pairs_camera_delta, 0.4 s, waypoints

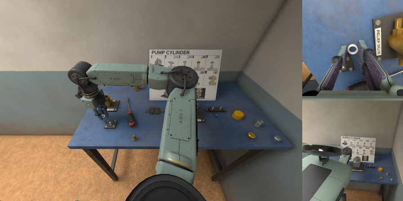R -256 76 586, -1 72 70, 22 -68 70, 22. Base. Camera 494, 0 -73 -69

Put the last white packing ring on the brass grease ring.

position x=+139 y=-62 z=-33 rotation rx=+14.4 ry=-2.6 rz=+3.2 grip=-6
